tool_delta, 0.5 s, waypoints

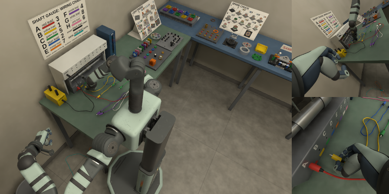R -377 1223 1008, -69 72 3, 52 47 71, 3, tips 14 27 90, 15 47 91, 6 38 52, -8 36 47. L -434 1006 474, 18 91 37, 21 33 -92, 14, tips 14 -21 90, 14 -58 92, 5 -37 62, -8 -34 56. Base. Camera 2106, 7 79 62, 100 -8 0

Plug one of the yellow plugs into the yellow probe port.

R502500501500500500497t502515493i503487492m500500500r500500500 L500500500500500500499t500500500i500500500m500500500r500500500 B500500500
